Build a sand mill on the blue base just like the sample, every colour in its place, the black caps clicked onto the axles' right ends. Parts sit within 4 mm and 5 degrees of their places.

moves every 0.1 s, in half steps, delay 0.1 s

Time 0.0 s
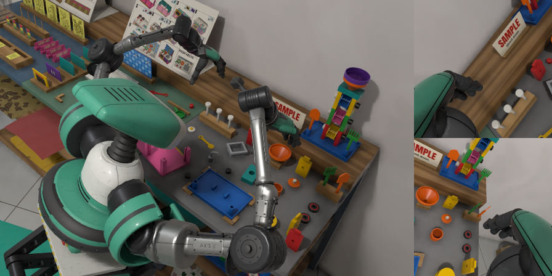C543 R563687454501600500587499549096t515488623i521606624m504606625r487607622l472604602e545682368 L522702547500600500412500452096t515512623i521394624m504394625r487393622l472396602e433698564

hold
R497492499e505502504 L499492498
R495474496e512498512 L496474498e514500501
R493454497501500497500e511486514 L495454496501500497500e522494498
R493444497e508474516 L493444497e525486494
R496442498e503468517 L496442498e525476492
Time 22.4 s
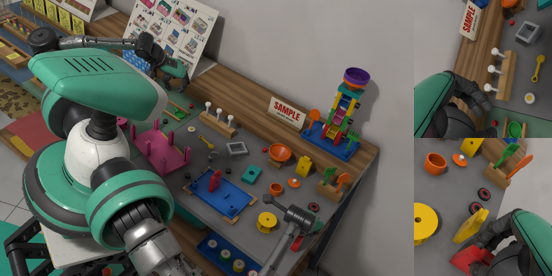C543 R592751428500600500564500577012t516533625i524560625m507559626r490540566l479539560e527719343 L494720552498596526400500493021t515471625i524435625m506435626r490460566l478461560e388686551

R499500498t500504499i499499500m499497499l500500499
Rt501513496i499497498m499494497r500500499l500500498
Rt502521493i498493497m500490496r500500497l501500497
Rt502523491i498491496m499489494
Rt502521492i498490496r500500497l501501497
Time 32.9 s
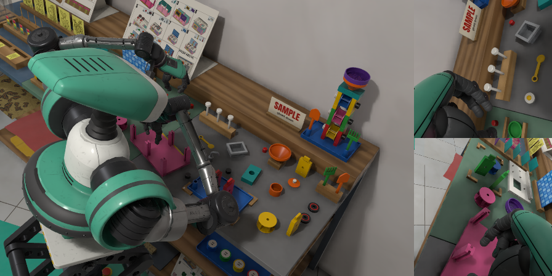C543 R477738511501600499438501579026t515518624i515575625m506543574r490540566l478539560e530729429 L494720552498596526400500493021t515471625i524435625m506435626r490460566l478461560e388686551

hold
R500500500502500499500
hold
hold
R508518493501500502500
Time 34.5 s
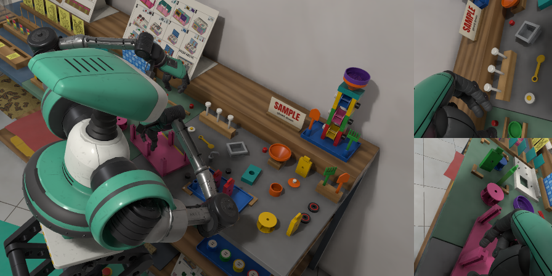C543 R475749512500600500438500579021t515522624i515572625m506543574r490540566l478539560e531731426 L494720552498596526400500493021t515471625i524435625m506435626r490460566l478461560e388686551

Rt500504500i500495500
Rt500504500i500495500
Rt500504500i499500500
Rt500504500
Rt500505500i500502500
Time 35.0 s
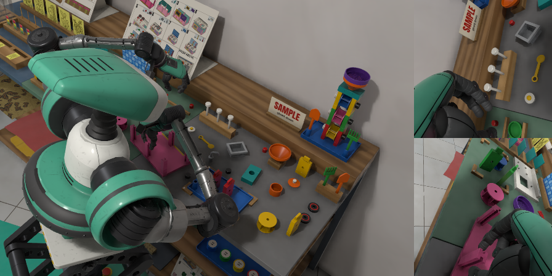C543 R475749512500600500438500579012t515528624i515568626m506543574r490540566l478539560e531731426 L494720552498596526400500493021t515471625i524435625m506435626r490460566l478461560e388686551

Rt500504500
Rt500505500
Rt500504500
Rt500504500
Rt500504500
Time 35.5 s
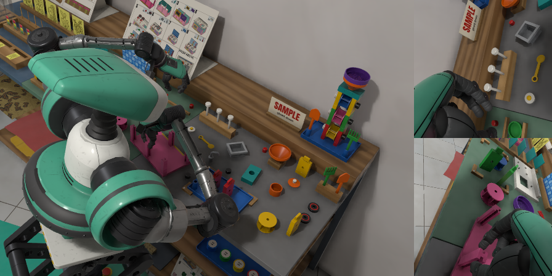C543 R475749512500600500438500579006t515535625i515569626m506543574r490540566l478539560e531731426 L494720552498596526400500493021t515471625i524435625m506435626r490460566l478461560e388686551

Rt500504500
Rt500504500
Rt500502499i500497499
Rt500507497i501490498m500500498r500500498l500500498
Rt501514494i502483496m500500497r500500497l501500497
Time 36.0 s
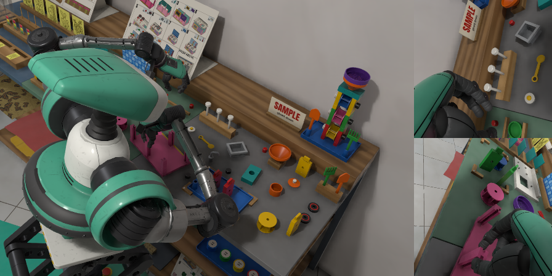C543 R475749512500600500438500579001t516539624i516568625m506543574r490540566l478539560e531731426 L494720552498596526400500493021t515471625i524435625m506435626r490460566l478461560e388686551

Rt502519492i503480494m500500497r500500497
Rt502519492m500500497r500500497l501501497
Rt502520492m500500497r500500497
Rm500500497r500500497l500500498
Rt502519492i502481493m500500497r500500497l500500498
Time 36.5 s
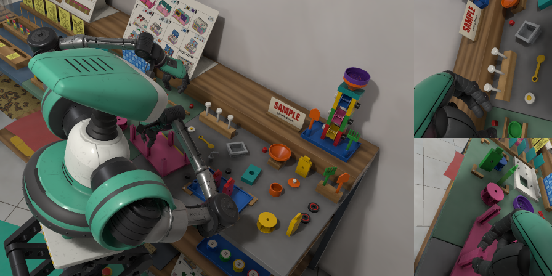C543 R475749512500600500438500579000t516541624i517566625m506543569r490540561l479540555e531731426 L494720552498596526400500493021t515471625i524435625m506435626r490460566l478461560e388686551

hold
Rm500500497r500501497l500501498
R499500505500492500500
R496500512500484500500m500500497l500501498
R493498516500480500500m500501498r500501499
R493498516500480500500e500480519
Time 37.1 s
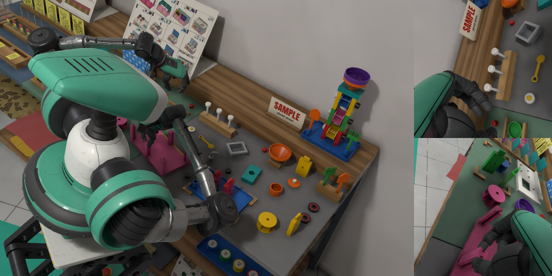C543 R475749513500600500434500575000t516540624i516565625m506544564r490541557l478541552e530731428 L494720552498596526400500493021t515471625i524435625m506435626r490460566l478461560e388686551

R493498516500480500500e504474519
R495498515501482502500t500513495i501487497m500501499r499501499e503474517
R496500509t499508497i500493498
Ri501492498r500502499
hold
